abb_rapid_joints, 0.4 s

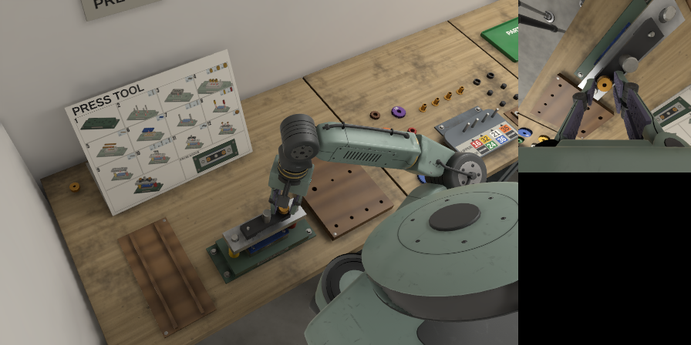R joints 89 106 -52 133 129 -103 112, 482 -70 1005, 0 0 -100, 84 55 1, 30. Torso joints 603. Base. Camera 135 382 1931, 40 -41 -82, -65 -76 6
MoveAbsJ [88.6,106.3,-52.1,133.3,128.8,-103.4,112.0], vmax, fine, tool0;
g_MoveTo 30.2;
Set_torso [603.2];
Set_base [0.0,0.0,0.0];

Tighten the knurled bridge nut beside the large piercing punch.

MoveAbsJ [87.8,105.6,-51.8,133.1,128.7,-104.4,64.0], vmax, fine, tool0;
Set_base [-0.2,0.0,0.0];
